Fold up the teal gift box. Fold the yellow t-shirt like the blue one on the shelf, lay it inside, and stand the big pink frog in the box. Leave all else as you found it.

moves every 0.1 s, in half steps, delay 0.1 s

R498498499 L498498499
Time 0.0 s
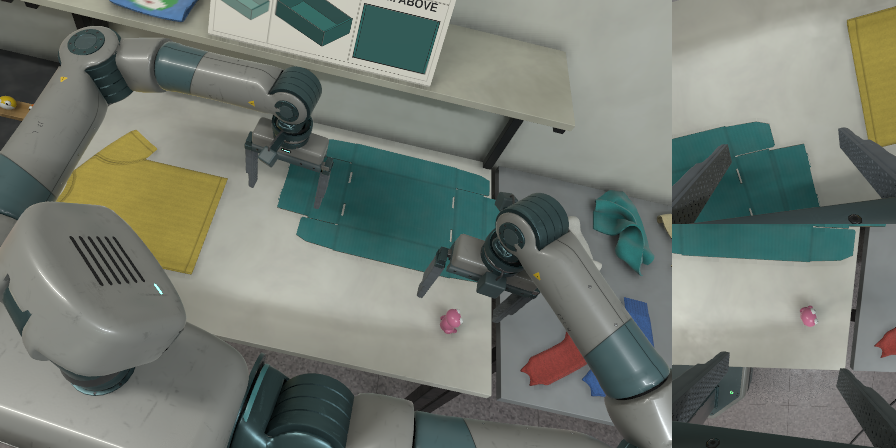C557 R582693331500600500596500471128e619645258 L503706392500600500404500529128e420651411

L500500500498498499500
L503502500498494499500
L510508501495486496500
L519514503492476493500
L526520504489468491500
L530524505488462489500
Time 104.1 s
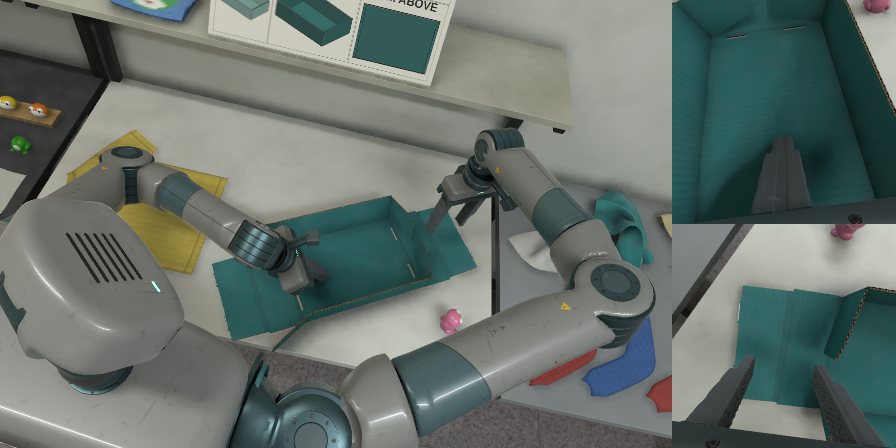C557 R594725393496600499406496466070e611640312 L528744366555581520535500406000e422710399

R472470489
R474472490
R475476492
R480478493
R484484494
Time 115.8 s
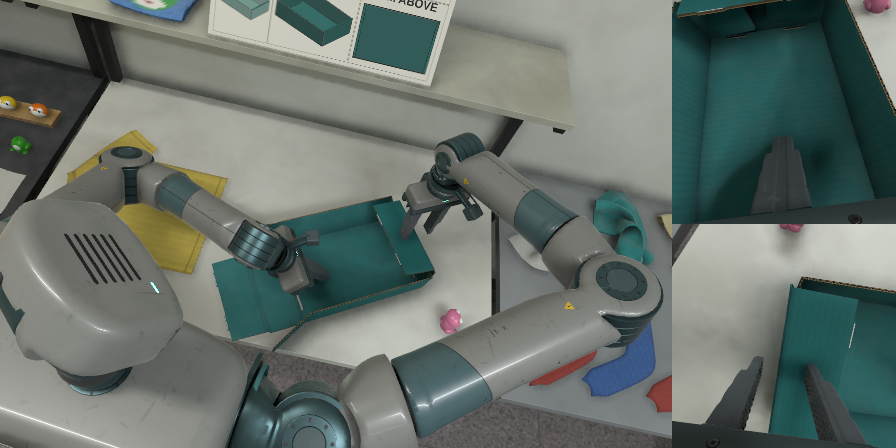C557 R576725386499600500406499466050e611637311 L528744366555581520535500406000e422710399

R496520499
R497522500
R497522500500500497500
R499526502e498504509
R500528500e496504510
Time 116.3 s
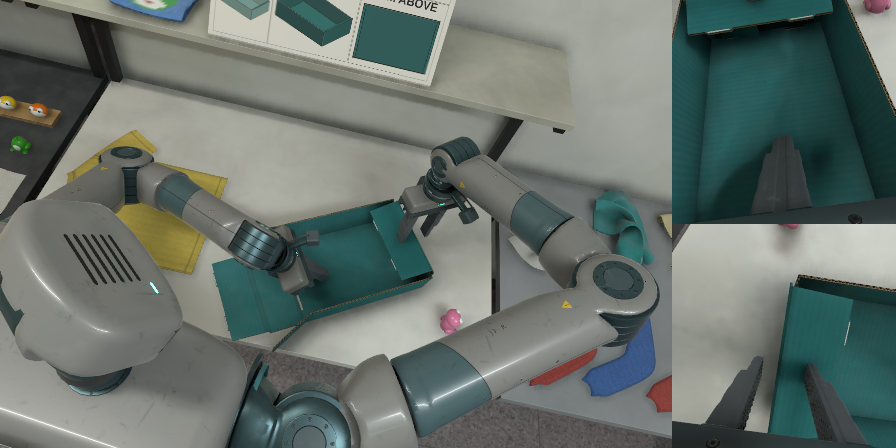C557 R575728386499600500406499465050e611638312 L528744366555581521535500406000e422710399

R500526500
R498522499
R498524499
R500526500
R503528500
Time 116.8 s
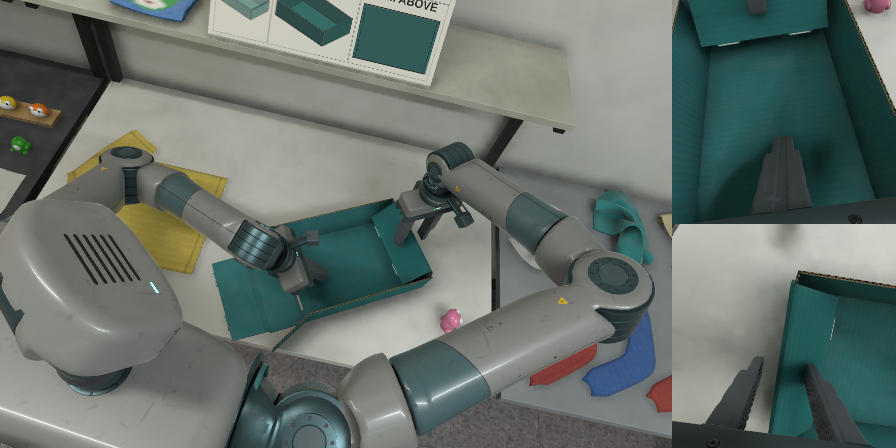C557 R575732386499600500406499465050e610639313 L528744366555581520535500406000e422710399

R503530500
R506532500
R506534500
R507532501
R510526501
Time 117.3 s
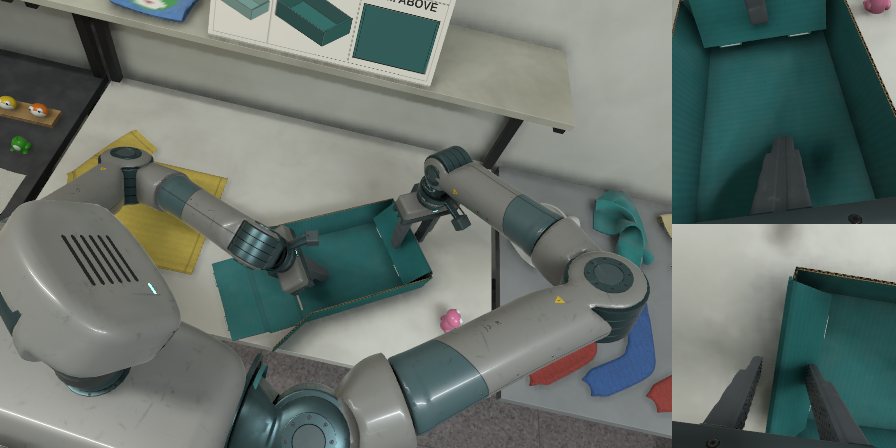C557 R574735386498600499406498465052e610640314 L528744366556580521535500406000e422710399

hold
hold
hold
hold
hold
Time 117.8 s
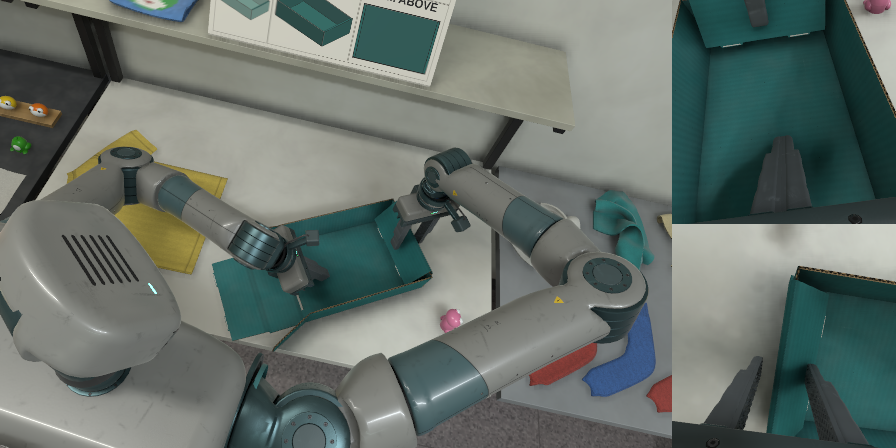C557 R574736386498600500406498465051e610641314 L528744366556581521535500406000e422710399

hold
hold
hold
hold
hold
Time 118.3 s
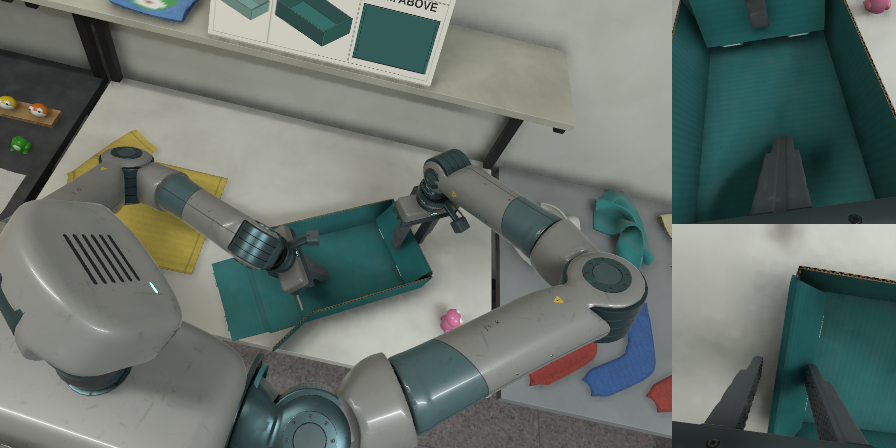C557 R574737386499600500406499465051e610641314 L528744366555581520535500406000e422710399

hold
hold
hold
hold
R504504498500500497460
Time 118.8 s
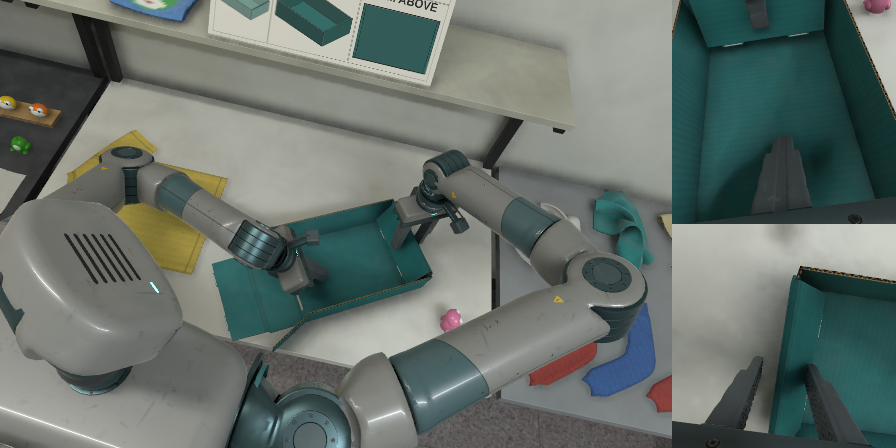C557 R575737386499600500406499465051e610642314 L528744366555581520535500406000e422710399

R504504498501500498460
R507502501503500497468
hold
hold
R503502500500500497500
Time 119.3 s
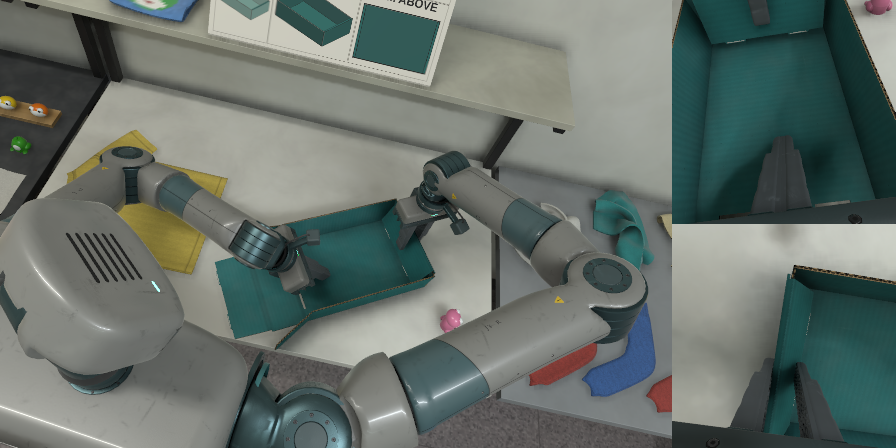C557 R575738386499600500406499466025e611642314 L528744367556580521535500406000e423710399

hold
hold
hold
hold
hold
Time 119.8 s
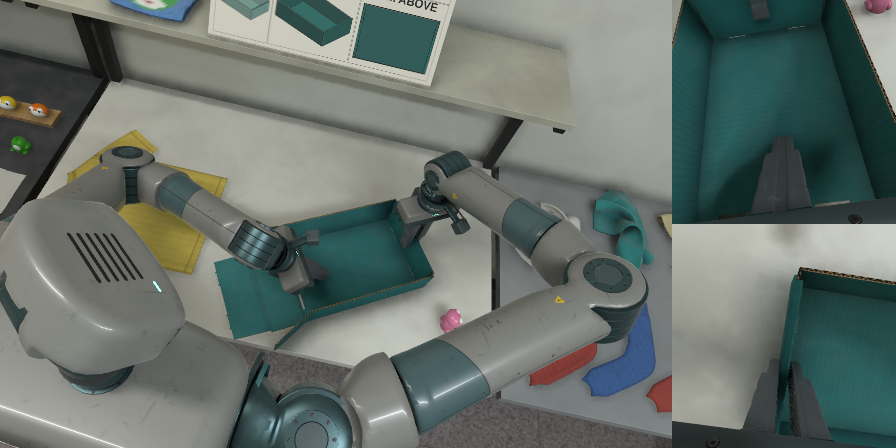C557 R576738387500600501406500466012e611642314 L528744367555581521535500406000e422710399

hold
hold
hold
hold
hold
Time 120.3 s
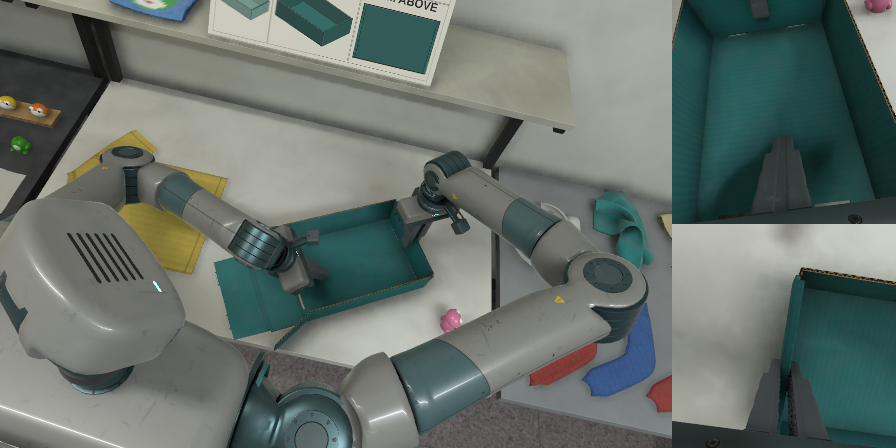C557 R576738387500600501406500466009e611642314 L528744367555581521535500406000e422710399

hold
hold
hold
hold
hold
